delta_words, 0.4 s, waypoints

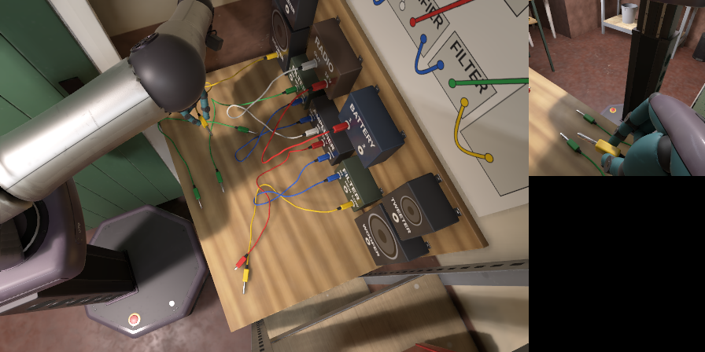R -129 743 385, 36 84 -41, -76 0 -65, 3, tips 16 33 124, 17 57 125, 7 45 63, -10 43 56, -22 42 51. Base. Camera 892, 4 95 30, 100 -4 0

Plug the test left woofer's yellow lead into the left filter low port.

R right 38 up 10 away 3 ccw 30 close 3t501509497i501490496m500500501r500500500l500500500 B500500500
